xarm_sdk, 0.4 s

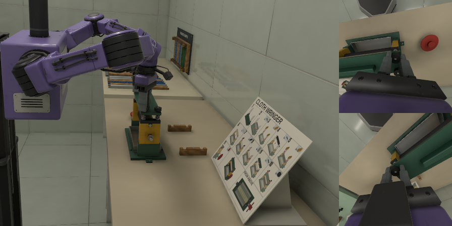R 414 -65 205, 0 0 -100, 48 88 0, 25. L 414 185 206, 0 0 -100, 33 94 0, 24. Base. Camera 236 -1285 605, 21 92 -32, 98 -19 8
right.set_servo_cartesian([414.4, -65.1, 205.2, 179.9, -0.1, 151.3])
right.set_gripper_position(230)
left.set_servo_cartesian([414.0, 185.4, 205.8, 180.0, 0.1, 160.8])
left.set_gripper_position(219)
base.move(0.0, 0.0, 0.0)

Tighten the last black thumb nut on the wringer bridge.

right.set_servo_cartesian([413.9, -63.8, 205.1, 180.0, 0.0, 91.4])
right.set_gripper_position(140)
left.set_servo_cartesian([414.1, 185.3, 205.8, 180.0, 0.1, 101.3])
left.set_gripper_position(144)
base.move(-0.2, 0.0, 0.0)
